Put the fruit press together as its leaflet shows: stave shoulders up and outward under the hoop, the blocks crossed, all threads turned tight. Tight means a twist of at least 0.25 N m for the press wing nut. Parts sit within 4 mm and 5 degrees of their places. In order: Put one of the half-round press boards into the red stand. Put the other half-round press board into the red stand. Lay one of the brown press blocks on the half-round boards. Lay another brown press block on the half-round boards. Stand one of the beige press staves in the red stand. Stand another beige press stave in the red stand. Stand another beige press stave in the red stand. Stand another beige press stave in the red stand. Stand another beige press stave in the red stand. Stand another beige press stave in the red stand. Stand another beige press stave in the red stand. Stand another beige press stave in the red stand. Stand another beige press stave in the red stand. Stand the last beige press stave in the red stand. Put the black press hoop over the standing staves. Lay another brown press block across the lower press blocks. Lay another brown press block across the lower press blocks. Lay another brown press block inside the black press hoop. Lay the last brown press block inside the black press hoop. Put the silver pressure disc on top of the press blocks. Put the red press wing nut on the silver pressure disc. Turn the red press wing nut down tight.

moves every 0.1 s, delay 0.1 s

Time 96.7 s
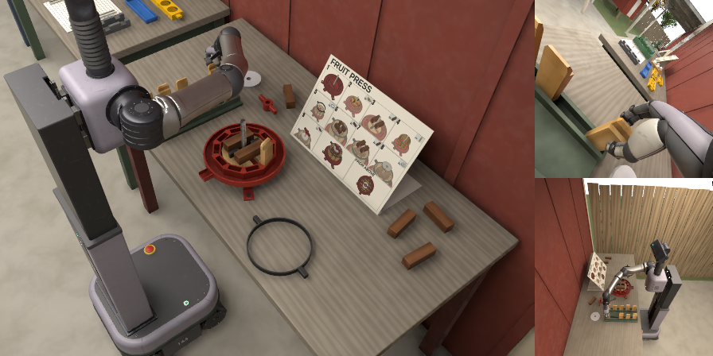C551 R453790612500600500442500581028t513519605i520560606m506560605r492534555e473731523

hold
Rt500506500i500494500m500495500
hold
Rt500506500i500494500m500495500
Rt500505500i500494500m500495500
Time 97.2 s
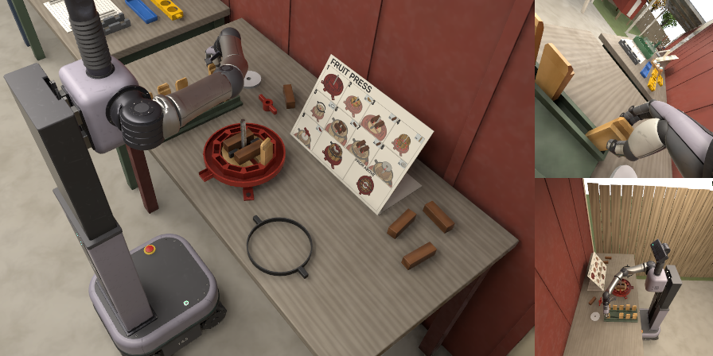C551 R453790612500600500442500581020t513523605i520555606m506556605r492534555e473731523

Rt500505500i500494500m500495500
Rt500501500i500498500m500495500
Rt500504499i499496499m500499500
Rt501512496i498494498m499497498r500500499
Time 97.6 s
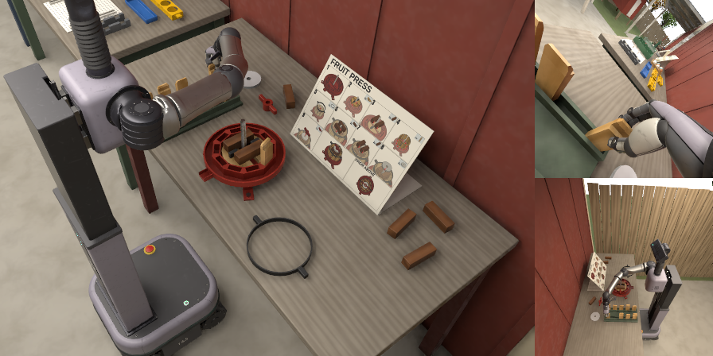C551 R453790612500600500442500581013t513525605i521551606m506552606r492534555e473731523

Rt501518494i498491497m499494497r500500497
Rt502519493i498490496m499492496
Ri499489496
Rr500500498
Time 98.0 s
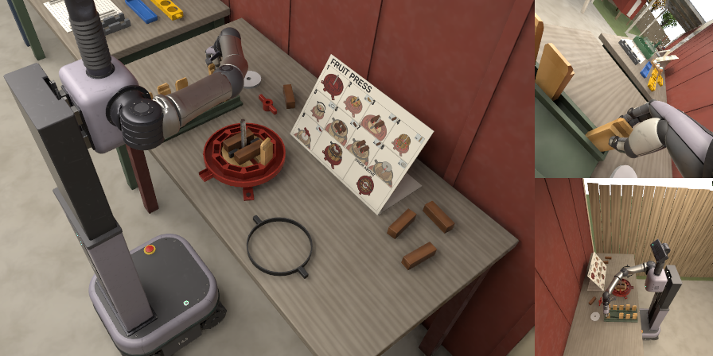C551 R453790612500600500442500581011t513528605i520551606m505551605r492534553e473731523

Rr500500498
hold
Rr500500498
hold
hold
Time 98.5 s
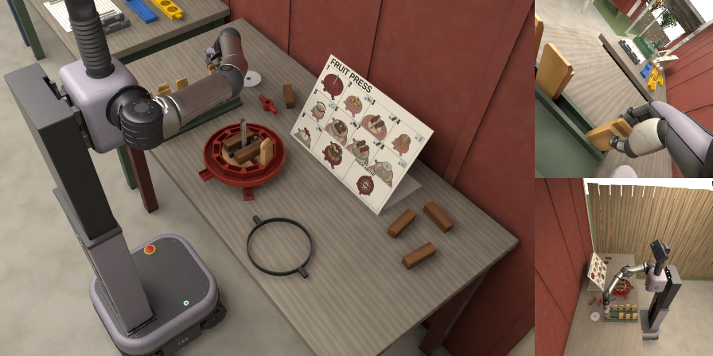C551 R453790612500600500442500581011t513527605i521550606m505551605r492534550e473731523

R500483500r500501498
R501466499
R504448497e510474493
R509441493e512472490
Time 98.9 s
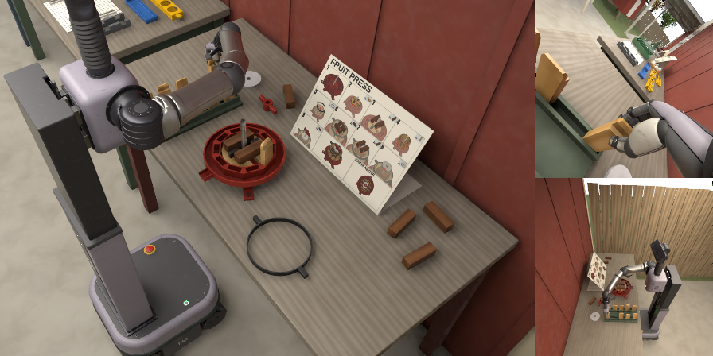C551 R454783612500600500442500581011t513527605i521550606m505551605r492535548e474728522

R517441487r500501499
R527444481
R535453474
R541460468
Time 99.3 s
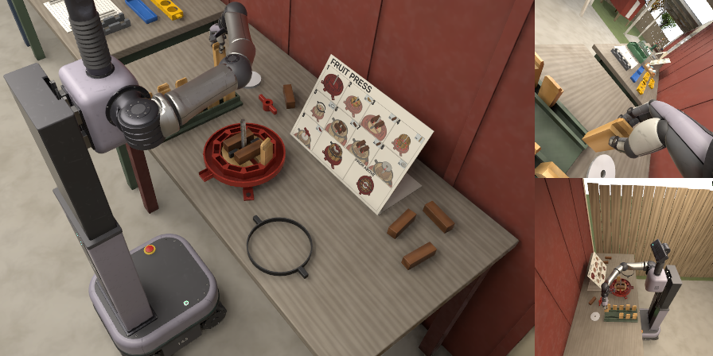C551 R461764608500600500442500581011t513527605i521550606m505551605r492536547e479718517

R544468464500498500500e522491466
R545475460499495500500
R544482456499490500500
R543487453499485500500
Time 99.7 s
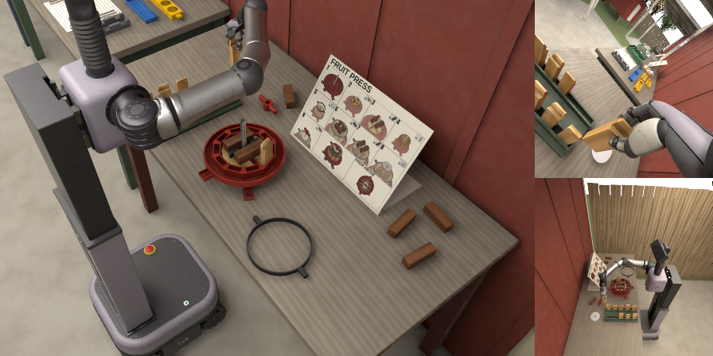C551 R478752593500600500438500578011t513527605i521550606m505551605r492536547e488713503

R541492450500482500500
R538495448500480500500e512508472
R534499445500479500500
R530503442499478500500
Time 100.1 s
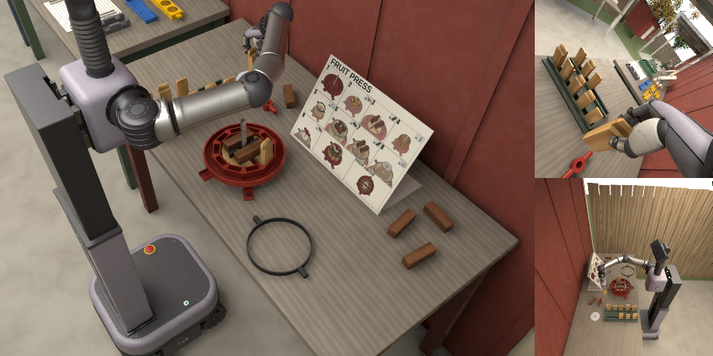C551 R491750577500600500424500564011t513527605i521550606m505551605r492536547e491714495

R526507440499478500500
R522510439499478500500
R518513439499478500500
R515515438499479500500e504509463
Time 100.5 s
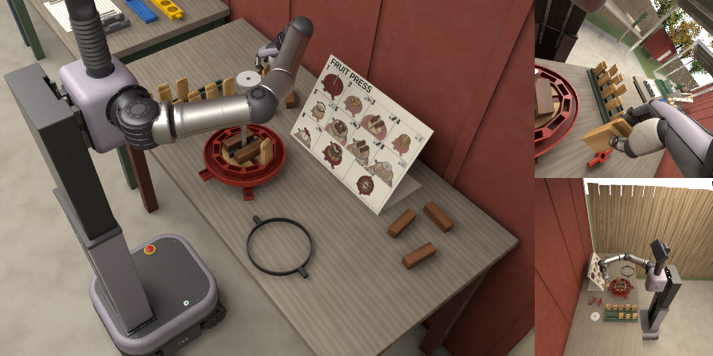C551 R501753556500600500409500542011t513527605i521550606m505551605r492536547e495716483

R511518438499479500500e503512463
R508522439499479500500
R505527443500478500500
R503532449499479500500i497489496
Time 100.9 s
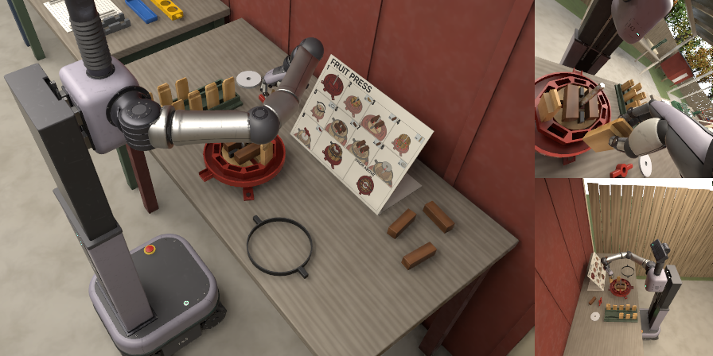C551 R505759535500600500402500518011t513527605i521550606m505551605r492536547e496720470

R501532464499484500500
R500527479499490500500
R499517492499495500500
R498508498
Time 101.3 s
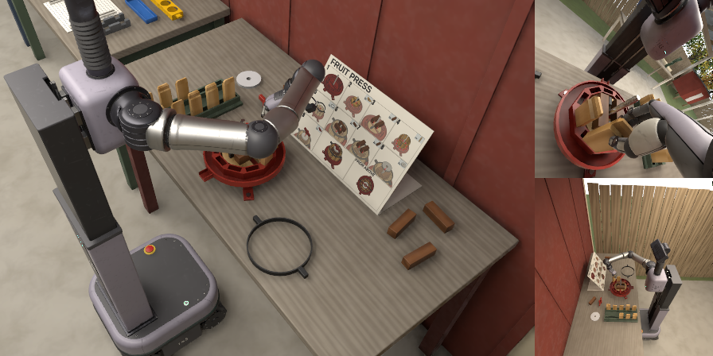C551 R506770522500600500400500500011t513527605i520550606m505551605r492536547e495723461

R498502500500499500500
hold
R499499500
hold
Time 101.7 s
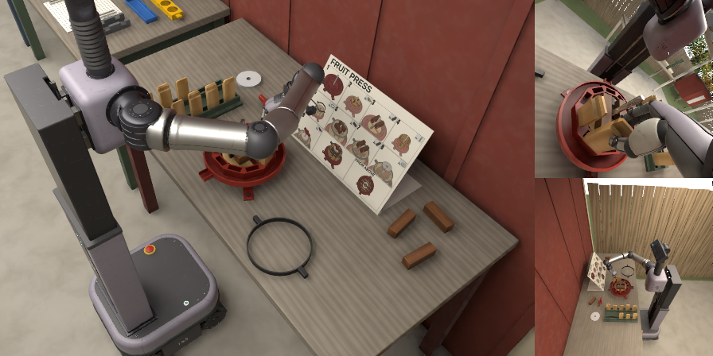C551 R506771522500600500400500499011t513527605i520550606m505551605r492536547e495724461

R497499501
R495500501500501500500
R493501500500502500500
R493502500
R494503500499502500500
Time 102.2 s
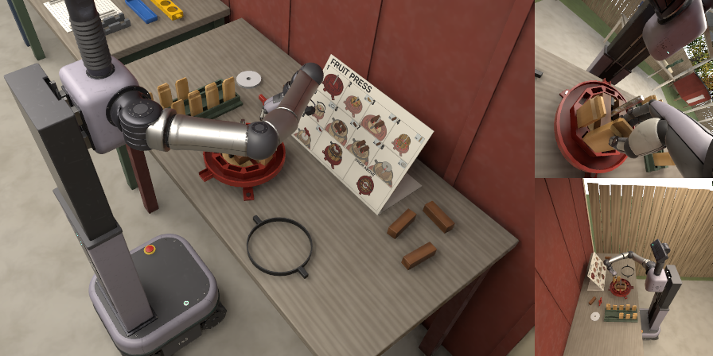C551 R505772522500600500400500500011t513527605i520550606m505551605r492536547e495724461

R496503500
R498504500
R498505500
R499506500
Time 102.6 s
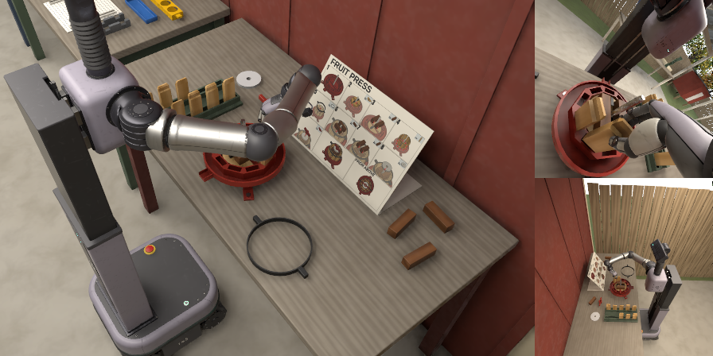C551 R504773522500600499400500502011t513527605i520550606m505551605r492536547e495724460

R499506500
R499506501
R499506501e499506499
R499505500
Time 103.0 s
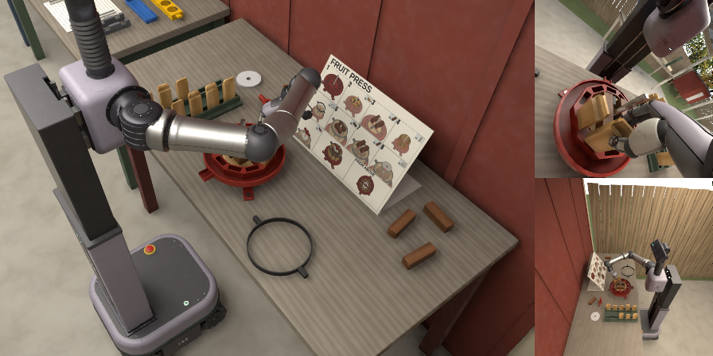C551 R504775522500600499400500502011t513527605i520550606m505551605r492536547e495725460

R499505500
R499506500
R498506501
R498506500
